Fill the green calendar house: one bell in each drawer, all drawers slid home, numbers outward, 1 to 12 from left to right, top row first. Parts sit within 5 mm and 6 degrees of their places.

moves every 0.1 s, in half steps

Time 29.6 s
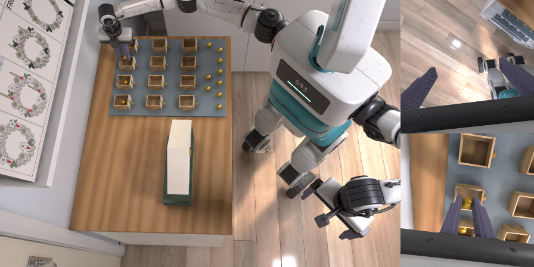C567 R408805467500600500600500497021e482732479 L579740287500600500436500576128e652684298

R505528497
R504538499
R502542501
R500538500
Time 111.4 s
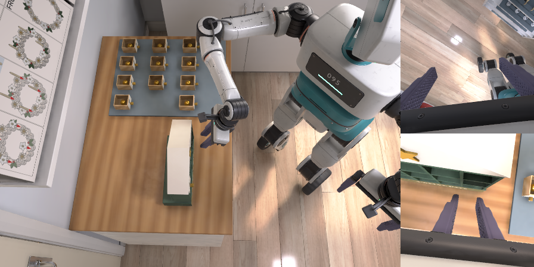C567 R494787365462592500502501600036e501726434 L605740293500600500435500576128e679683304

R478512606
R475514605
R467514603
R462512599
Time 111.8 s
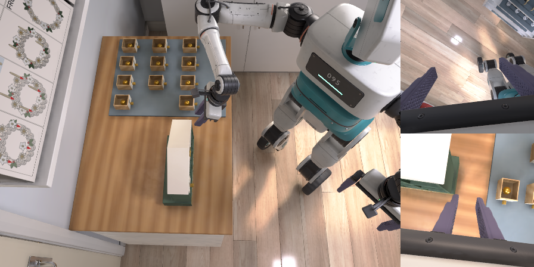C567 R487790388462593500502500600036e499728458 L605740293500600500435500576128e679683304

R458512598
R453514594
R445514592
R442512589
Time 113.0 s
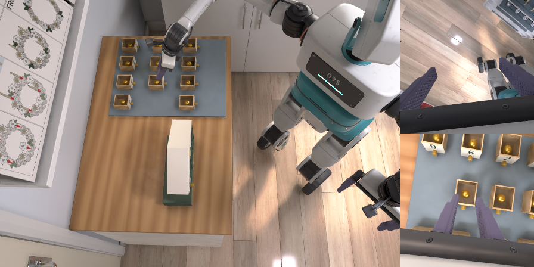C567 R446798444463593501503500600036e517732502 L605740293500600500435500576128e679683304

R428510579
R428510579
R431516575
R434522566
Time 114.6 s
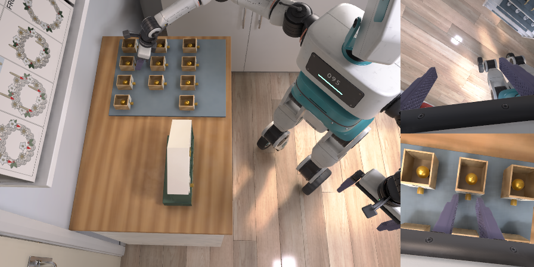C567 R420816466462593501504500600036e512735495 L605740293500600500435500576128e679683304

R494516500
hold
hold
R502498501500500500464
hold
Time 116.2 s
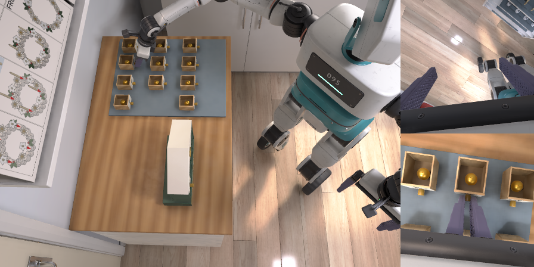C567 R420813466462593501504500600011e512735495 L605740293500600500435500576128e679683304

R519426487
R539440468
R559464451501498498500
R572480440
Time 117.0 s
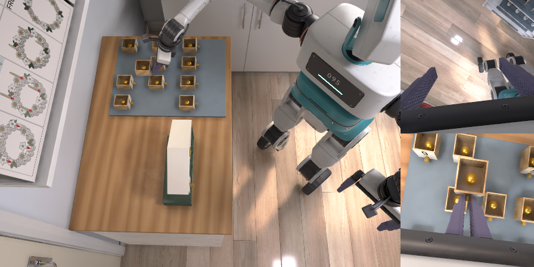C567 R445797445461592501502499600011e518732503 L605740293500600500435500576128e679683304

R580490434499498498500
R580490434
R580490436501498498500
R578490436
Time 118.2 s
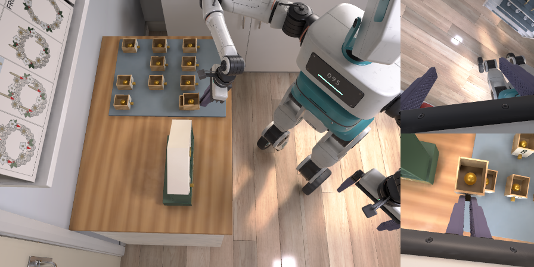C567 R495790401462592500498500600011e502728474 L605740293500600500435500576128e679683304

R553488414
R545488411
R540488408498498499500
R533486405
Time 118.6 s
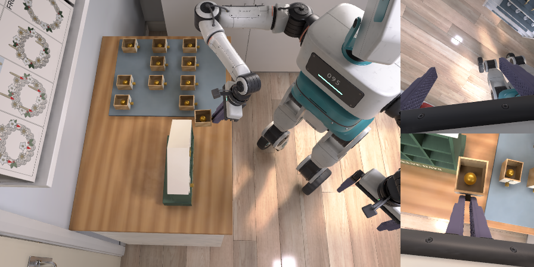C567 R505787384462593500497499600011e499727449 L605740293500600500435500576128e679683304

R525486403
R517488401498496499500
R512488399
R505488399
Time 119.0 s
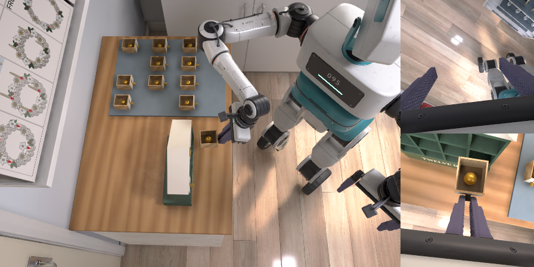C567 R510785362463593499495499600011e503725428 L605740293500600500435500576128e679683304

R499488399499498502500
R490488403
R480490413498496501500
R471494443
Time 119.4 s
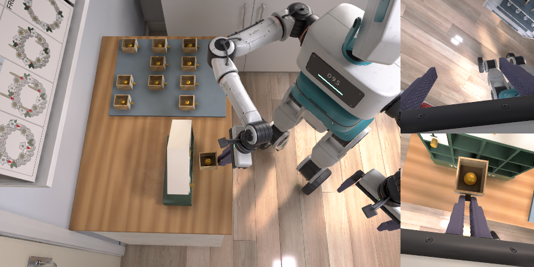C567 R510782340463593499495499600011e511723410 L605740292500600500435500576128e679683304

R466496473
R476498491
hold
R498500501499500502500
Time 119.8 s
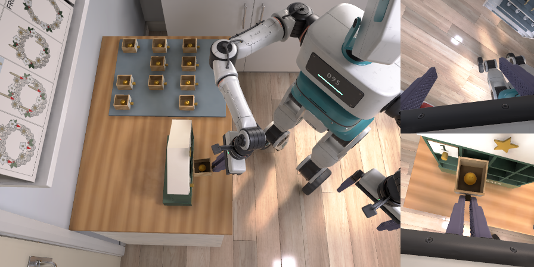C567 R505781335462593498493500600011e512723409 L605740293500600500435500576128e679683304

hold
hold
R493500502
R486500504
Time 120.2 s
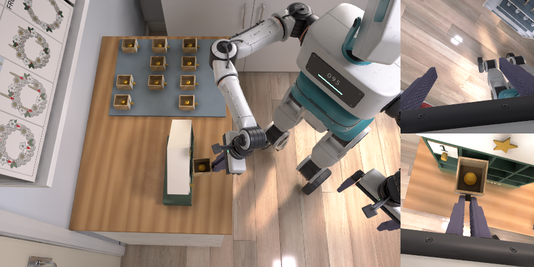C567 R504781335462592497493500600011e511723409 L605740293500600500435500576128e679683304

R484500506
R484500506500502500500
R481500501500506500500
R479500494500510500500
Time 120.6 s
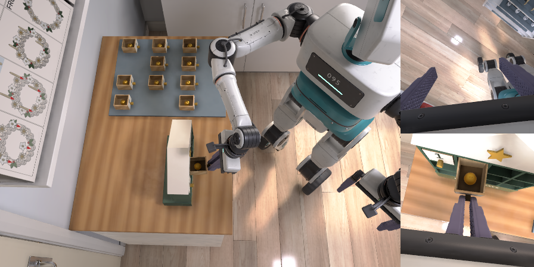C567 R501781336462593498495500600011e511723410 L605740293500600500435500576128e679683304

R471502491500512500500
R461502492500510500500
R455500497
R456500501
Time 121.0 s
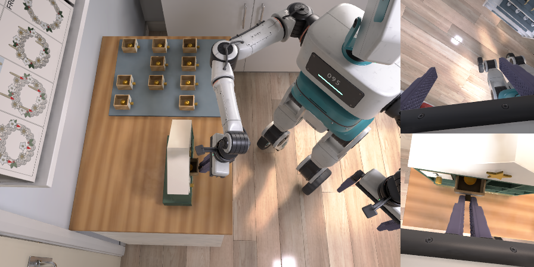C567 R493782334463593501502500600011e512724408 L605740293500600500435500576128e679683304

R464500502499500502500
R475500499499500502511
R487500500
hold
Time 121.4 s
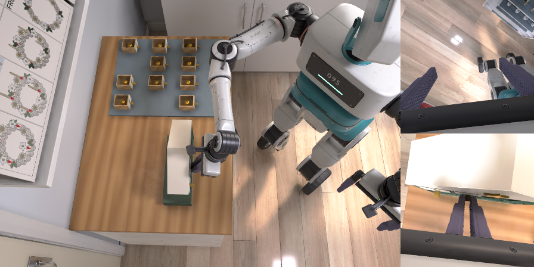C567 R487782334462593501503500600011e512724409 L605740293500600500435500576128e679683304

hold
R500500500
hold
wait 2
R519500499
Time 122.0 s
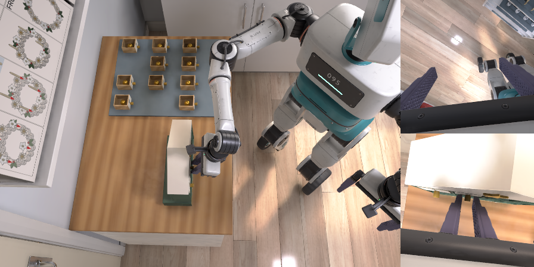C567 R486782335462592501502500600022e512724409 L605740293500600500435500576128e679683304

R541500502
R550502515
R547504533
R525510562
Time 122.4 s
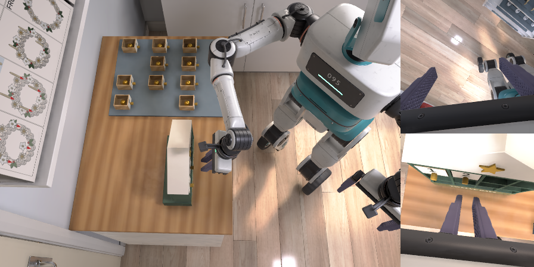C567 R496782338461592501502500600022e510724412 L605740293500600500435500576128e679683304

R503514587501500498514
R492516602
R492516604
R494518605
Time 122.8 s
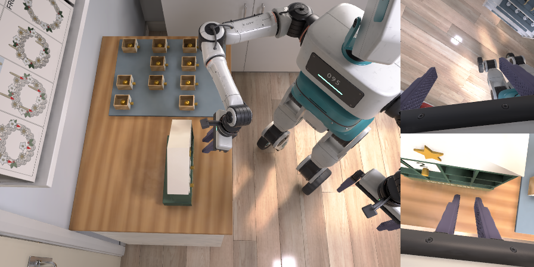C567 R496785356461592500502501600030e502725431 L605740293500600500435500576128e679683304

R492518604
R491516606
R491516606
R492516604
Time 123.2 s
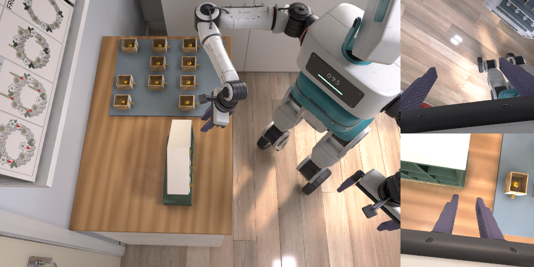C567 R494789381462592500502501600036e499728454 L605740293500600500435500576128e679683304

R492516604
R494516605
R494516603
R496516603
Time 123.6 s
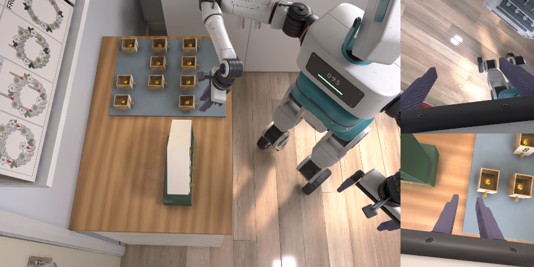C567 R493792404462592500502501600036e503730478 L605740293500600500435500576128e679683304

R498516604
R498514604
R501514602
R501516602
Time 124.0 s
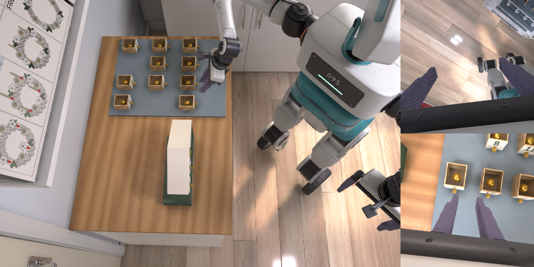C567 R492795427462592500502501600036e518732502 L605740293500600500435500576128e679683304

R502516603
R507516602e607504582
R507516600e617508571 Le500504500
R506518598e621502557
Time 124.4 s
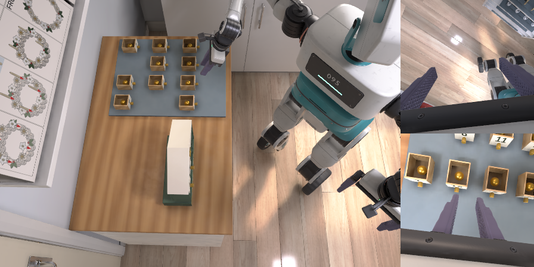C567 R493799450462593501502500600036e542733521 L605740293500600500435500576128e679683304

R504524591e609498539
R500530563
R495528532
R493518510
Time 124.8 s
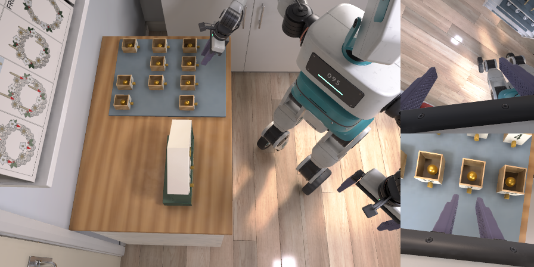C567 R493805464462593500502500600036e558732527 L605740293500600500435500576128e679683304

hold
R500500500
hold
R498502499
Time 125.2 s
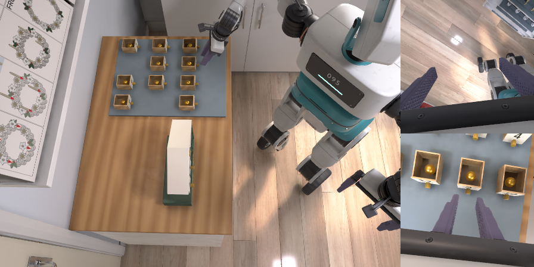C567 R493806464462593501502500600036e558732527 L605740293500600500435500576128e679683304

R494514500500502500500
R489528501
R485538500
R484540499
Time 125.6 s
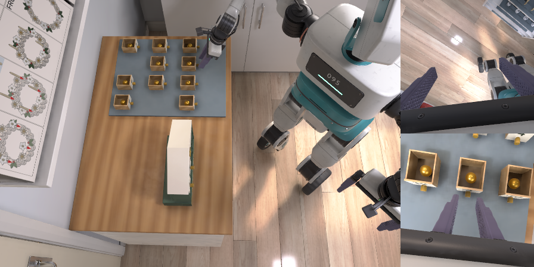C567 R490812464462593501503500600036e554731526 L605740293500600500435500576128e679683304

R485536500
R489526501e486504498
R494514500e492506498
R498504499e496502499
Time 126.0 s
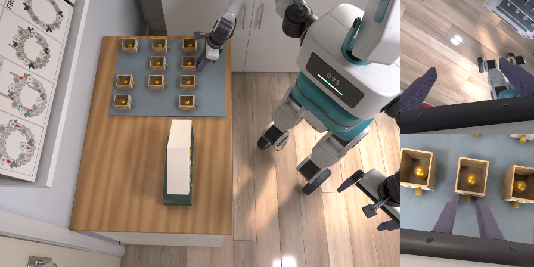C567 R488817464462593501503500600036e551732525 L605740293500600500435500576128e679683304

Re500500500
R500500500500500500464
R500500500
hold
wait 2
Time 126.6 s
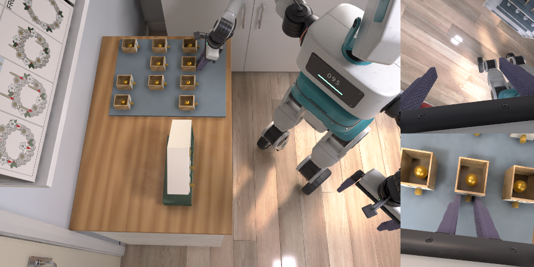C567 R488817464462593501503500600016e551732525 L605740293500600500435500576128e679683304

hold
hold
hold
R500482500
R501460498
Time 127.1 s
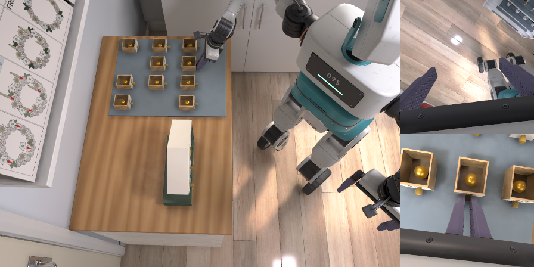C567 R488816464462593501503500600011e551732525 L605740293500600500435500576128e679683304

R502440492e511506503
R503428482e501508502
R509438457e469504491
R512458431500498500500e438506477
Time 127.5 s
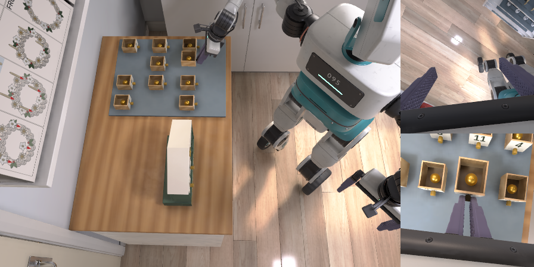C567 R490802459462593501503500600011e551733524 L605740293500600500435500576128e679683304

R515474415
R517482409500498500500
R519484408
R520484406501496498500
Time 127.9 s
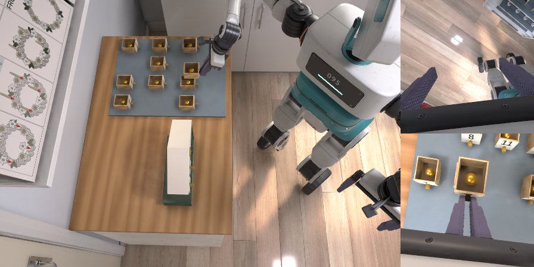C567 R493797440462593501502500600011e530732513 L605740293500600500435500576128e679683304

R520484406
R519486408498498499500
R517484407498498501500
R519484408500496500500e436486399
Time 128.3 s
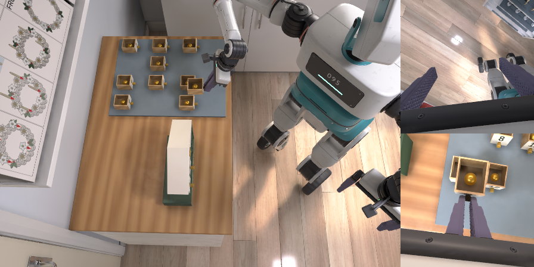C567 R498793419462593500500500600011e511731493 L605740293500600500435500576128e679683304

R518484405500496500500e445482392
R518484405e456482395
R517484407498498499500e468488397
R517482407e479488397
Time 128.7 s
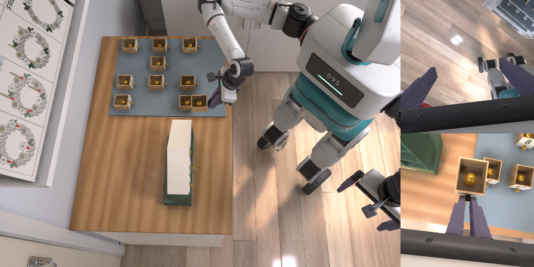C567 R501790401462593500498499600011e501728469 L605741293500600500435500576128e679683304

R519482408498496501500e487486398
R517484407499496502500
R518484405
R517484407498498499500
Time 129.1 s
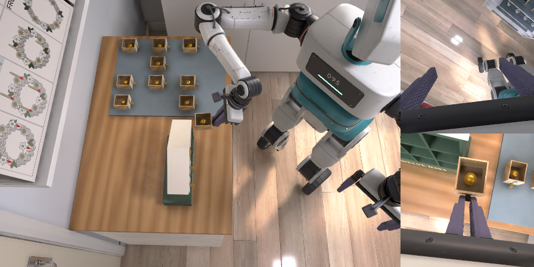C567 R506786378462593500497499600011e499725446 L605740293500600500435500576128e679683304

R517484407498496501500
R515484408
R506484412
R496486422498496499500
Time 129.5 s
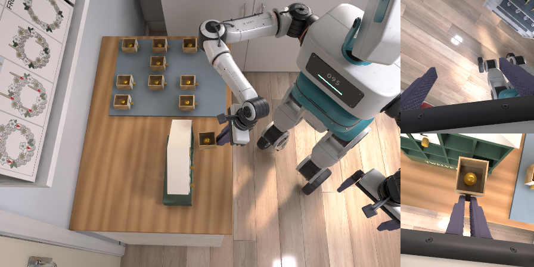C567 R509783357462593499495499600011e503723426 L605740293500600500435500576128e679683304

R484490449
R473496477
R481498494
R492500500
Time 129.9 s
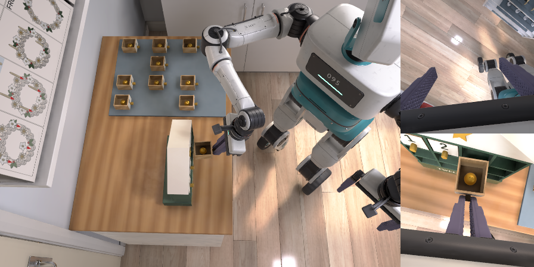C567 R505781350463593498494500600011e505722422 L605740293500600500435500576128e679683304

R498500499
hold
hold
R493500502
R486500504
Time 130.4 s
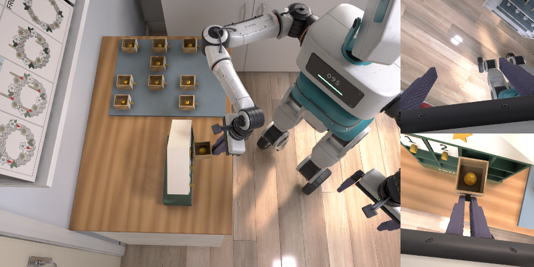C567 R505781350462593498493500600011e505722423 L605740293500600500435500576128e679683304

R484500506
R484500506500502500500
R483500501500506500500
R479500494500510500500
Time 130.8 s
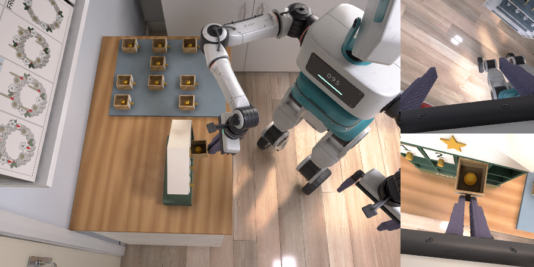C567 R501781351463593498496500600011e504723424 L605740293500600500435500576128e679683304

R469502491501512502500
R461502492499510502500
R457500497
R456500501
